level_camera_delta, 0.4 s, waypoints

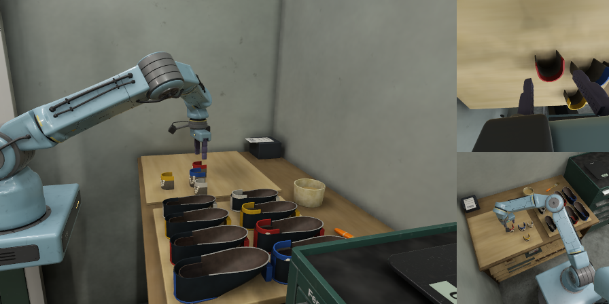R -103 322 1106, 0 100 -1, 44 -1 -90, 59. Camera 416, 1 28 96, 100 -3 0

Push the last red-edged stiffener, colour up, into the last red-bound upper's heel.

R504527497500497500500
